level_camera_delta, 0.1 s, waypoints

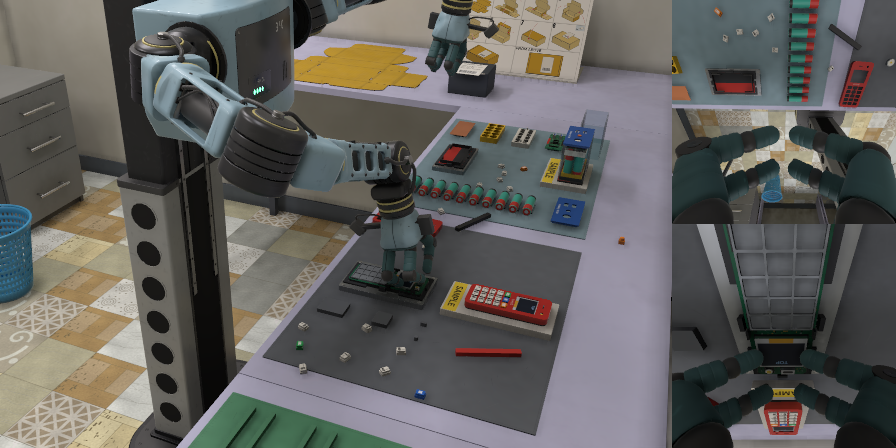R 138 671 1029, 26 96 -11, 39 0 92, 31, tips 19 -25 110, 19 22 109, -19 17 108, -19 -18 108. L 224 443 1466, -11 99 4, -39 0 -92, 7, tips 19 12 109, 19 -12 109, -19 -12 109, -19 12 109. Base. Camera 1492, 0 48 88, 100 0 0

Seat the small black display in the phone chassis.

R500501499500501500506t500497503i500504501m500505500r500495500 L500500499500500500499t500500500i500500500m500500500r500500500 B500500500
